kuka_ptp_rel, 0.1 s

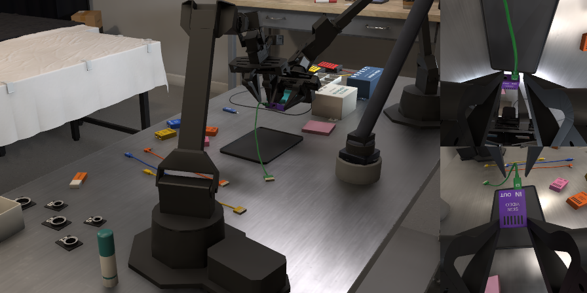R joints 42 13 120 81 46 65, 283 -74 84, -16 81 -57, 99 14 -7, 34. L joints 61 27 73 11 69 -23, 284 -9 123, -6 -27 -96, 99 14 -10, 27. Camera -524 988 535, 64 -66 -39, -72 -69 -1

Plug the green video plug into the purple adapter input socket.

R: GRIP(24.0)
L: PTP_REL {A1 -0.80, A2 -2.45, A3 1.30, A4 -0.72, A5 0.12, A6 2.44}
